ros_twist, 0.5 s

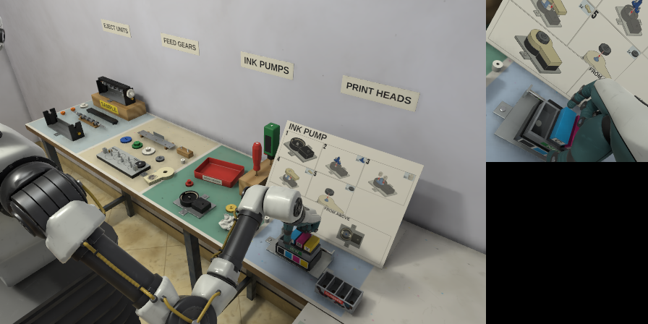R 497 -427 75, 1 2 -100, 100 0 1, 46, tips 15 6 124, 14 89 125, 6 44 69, -10 41 60, -22 40 55. Base. Camera -151 -775 803, 64 53 -55, 63 -78 -2

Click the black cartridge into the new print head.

twist: {linear: {x: -0.002, y: 0.066, z: 0.079}, angular: {x: 0.00, y: 0.02, z: -0.02}}
gripper: {position: 0.043}
thumb: {thumb_x: 0.001, thumb_y: 0.002, thumb_z: -0.001}
index: {index_x: 0.001, index_y: -0.002, index_z: 0.001}
middle: {middle_x: 0.000, middle_y: 0.000, middle_z: 0.006}
ring: {ring_x: 0.000, ring_y: -0.002, ring_z: 0.009}
little: {little_x: 0.001, little_y: -0.002, little_z: 0.006}
cmd_vel: {linear: {x: 0.000, y: 0.000}, angular: {z: 0.000}}
